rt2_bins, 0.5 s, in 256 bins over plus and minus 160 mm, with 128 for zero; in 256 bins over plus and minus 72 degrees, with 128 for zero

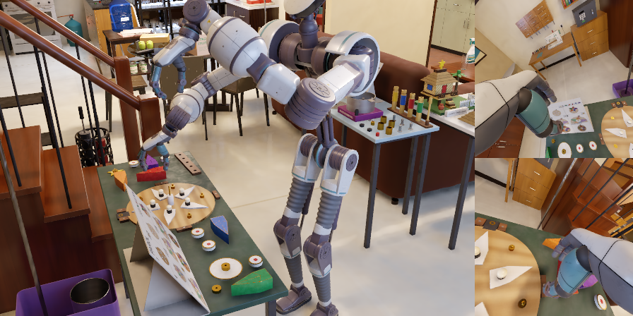R 565 -404 903, 1 0 -100, 71 -70 1, 70, tips 21 14 153, 30 102 155, 5 105 155. L 693 5 1371, -1 0 -100, -100 0 1, 50, tips 22 -23 153, 30 -93 155, 6 -93 154. Camera 1435 1263 1819, -56 -70 -43, -77 64 -3

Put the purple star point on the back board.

0 91 46 124 127 128 159 91 128 128 128 128 128 128 128 126 128 128 128 128 128 128 128 146 128 128 128 128 128 128 128 128 128
